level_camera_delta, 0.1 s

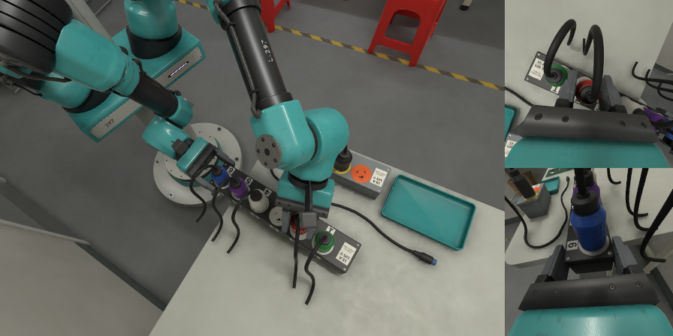R -176 625 276, 79 25 -56, -58 0 -82, 70. L 9 544 124, -19 79 -59, -95 0 30, 37. Camera 671, -14 90 42, 99 15 0

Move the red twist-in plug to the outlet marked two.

R500500500500500500486 L502503499500501500490
